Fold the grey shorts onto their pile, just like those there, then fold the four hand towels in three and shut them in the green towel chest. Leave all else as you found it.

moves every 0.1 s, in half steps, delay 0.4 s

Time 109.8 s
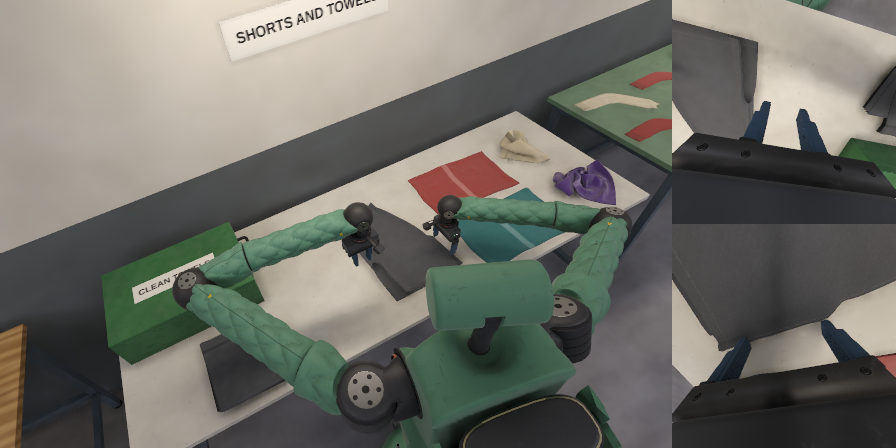C547 R569818505500600500453500588099e688755465 L487764449500600500412500453038e374715396

R489470505500500500487
R477450508
R466432513500500500489
R459422515
R462422515501500498489
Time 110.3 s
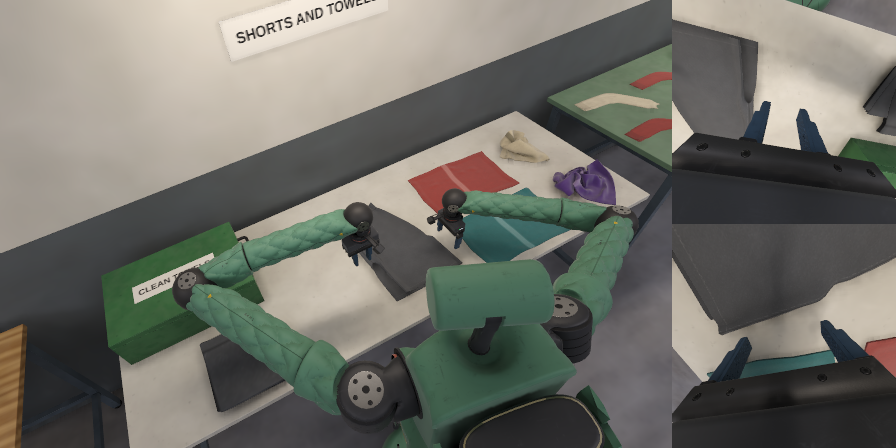C547 R571811507500600500453500588086e690752464 L487764449500600499412500453038e374715396

R461422513
R462424515500500500496
R473442510e466482527
R484464505
R491482499
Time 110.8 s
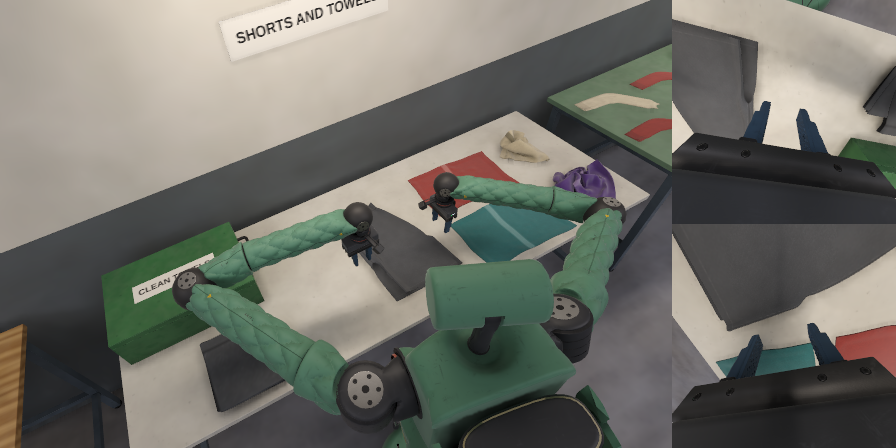C547 R563794511500600500453500588064e683749470 L487764449500600499412500453038e374715396

hold
hold
hold
L504506501
R498496499 L511518508
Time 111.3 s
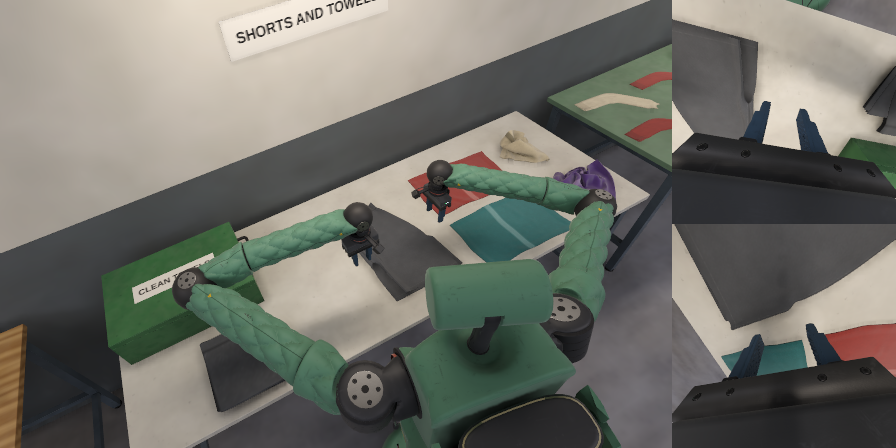C547 R558784513500600500453500588060e677744475 L487764449500600499412500453038e374715396

L523538516
L533554526e530528544
Re492506504 L538562530
L538560530
L537558527
R499500494 L536566526
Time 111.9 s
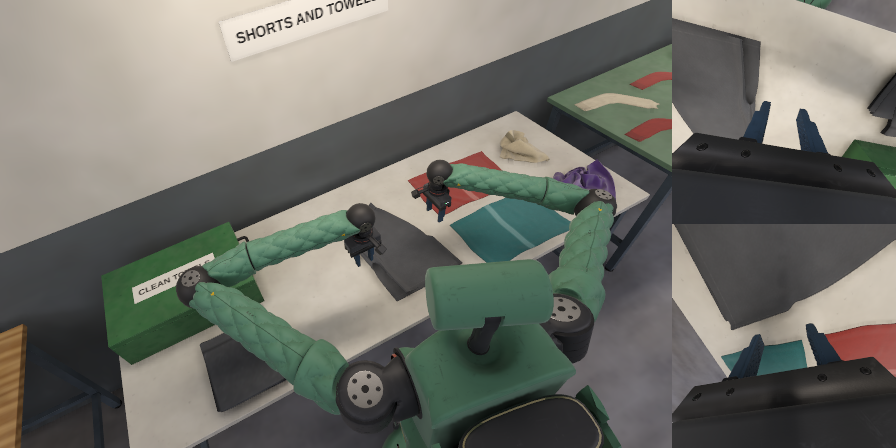C547 R558784513500600500453500588060e677744475 L490768451500600499412500453038e376717399

L538562530
L538562530
L536560529
L536562529
L538562530
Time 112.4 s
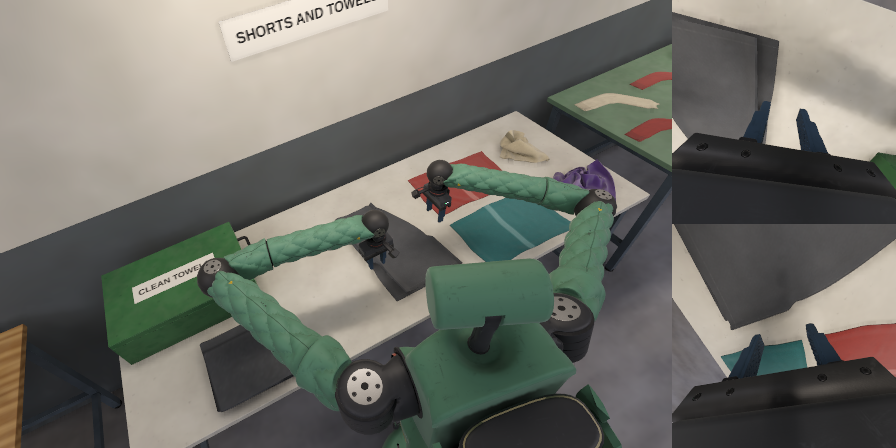C547 R558784513500600500453500588060e677745475 L500786460500600499412499453038e385725412

L534560527503500500500
L525570516
L513570507
L504554501
L503534500
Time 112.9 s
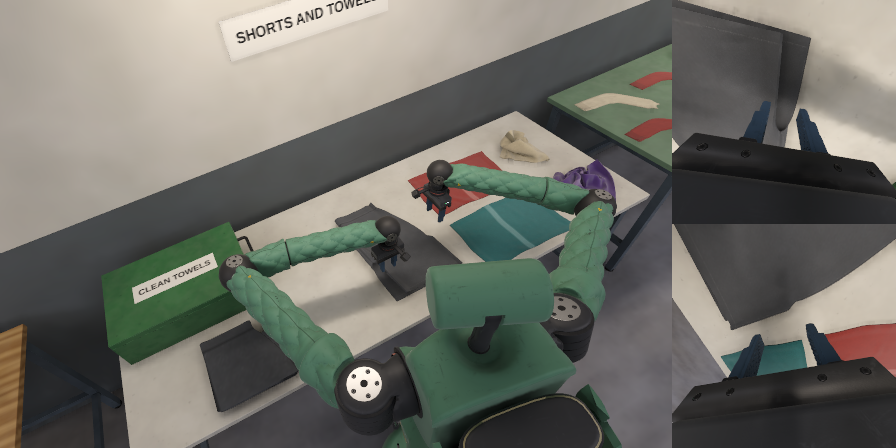C547 R558784513500600500453500588060e677745475 L510803469500600499412499453038e395736422

L501518498
L498510499
L498508499
L500508497
hold
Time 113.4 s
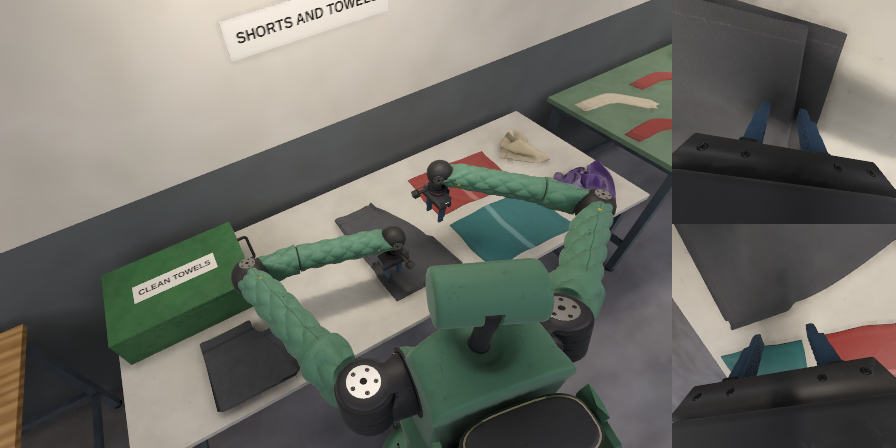C547 R558784513500600500453500588060e677745475 L514820472500600500412500453038e400746425

hold
hold
L501498498500500500493
L503498500500500500485
L504498501
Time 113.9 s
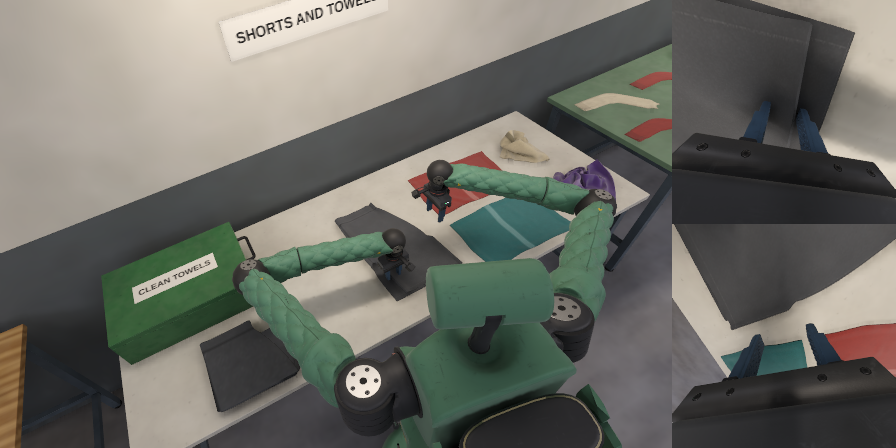C547 R558784513500600500453500588060e677745475 L514822472500600500412500453038e400747424

L504498501500500500490
L504498501500500500490
L504498501500500500494
L507498500
L507498500500500500495
L506498502
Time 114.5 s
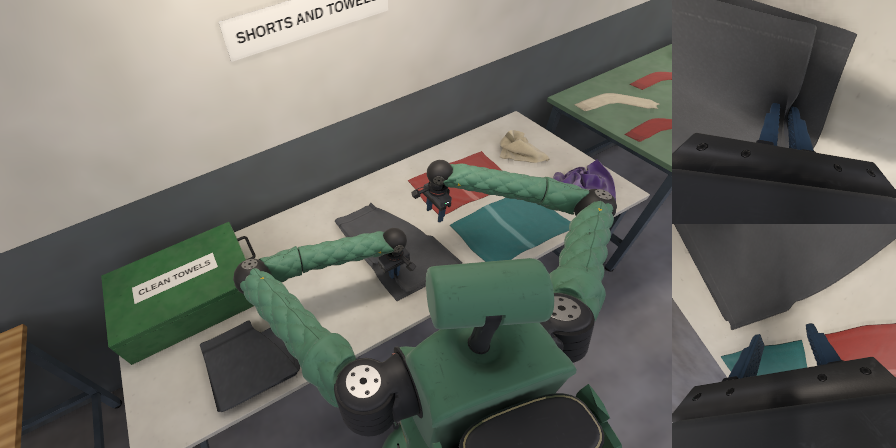C547 R558784513500600500453500588060e677745475 L515823473500600500412500453013e401747425

L504498501
L504498501
L503498500
L500496497
L498492496
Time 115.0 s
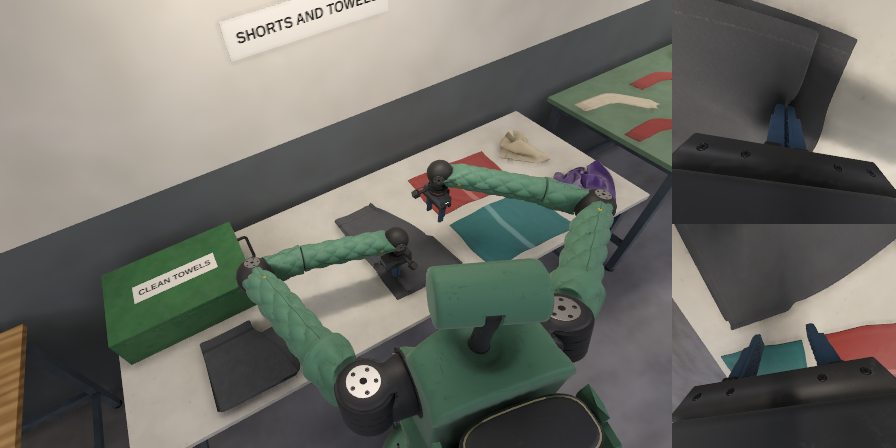C547 R558784513500600500453500588060e677745475 L517822474500600500412500453002e403747427

L495486494
L491484491
L487488491
L484494488
L481496486
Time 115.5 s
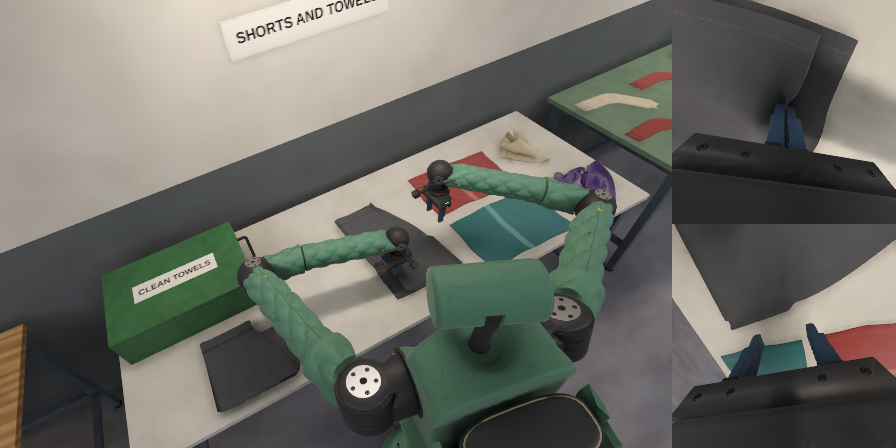C547 R558784513500600500453500588060e677745475 L518822474500600500412500453002e402747427

L481496486
L482498487
L484500488
L490502493
L495504496
